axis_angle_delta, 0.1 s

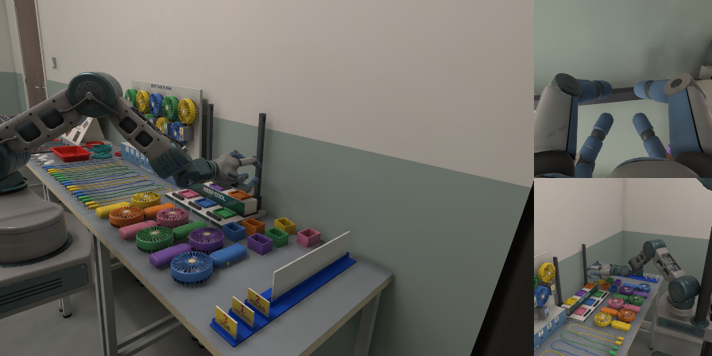R 672 17 164, 98 8 -16, -17 71 -69, 47, tips 0 -33 157, 33 0 157, 0 33 157, -33 0 157. Base. Camera -7 -760 464, 67 68 -30, 73 -68 7

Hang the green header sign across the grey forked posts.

position: -5.3 -2.3 1.8; rotation: 0.38 0.91 -0.16 16.3; thumb: 0.0 0.0 0.0; index: 0.0 0.0 0.0; middle: 0.0 0.0 0.0; ring: 0.0 0.0 0.0
base: 0.0 0.0 0.0
